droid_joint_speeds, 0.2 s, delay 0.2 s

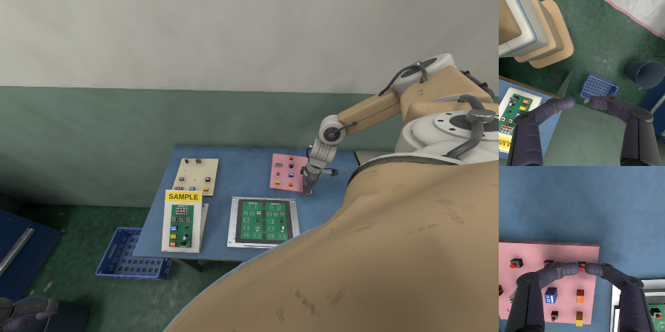R joints 72 76 -122 108 -41 -20 -16, 216 -468 14, 2 -3 -100, -66 75 -3, 6, tips 0 -12 129, 0 11 130. L joints 109 43 -118 124 -70 3 60, 320 287 200, 0 0 -100, 31 95 0, 19, tips 0 18 130, 0 -17 130. Torso joints 597. Base. Head -40 53. Camera 73 -49 659, 46 -39 -80, -64 -77 0

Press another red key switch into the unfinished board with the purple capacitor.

[0.24, 0.22, 0.13, 0.31, -0.41, -0.02, 0.12, 1.00, 0.000, 0.000, 0.000, 0.000, 0.000, 0.000, 0.00, 0.00, 0.00, 0.00, 0.00, 0.00, 0.00, 0.85, 0.000, 0.000, 0.000, 0.000, 0.000, 0.000, 0.000, 0.000, 0.000, 0.00, 0.00, 0.00]
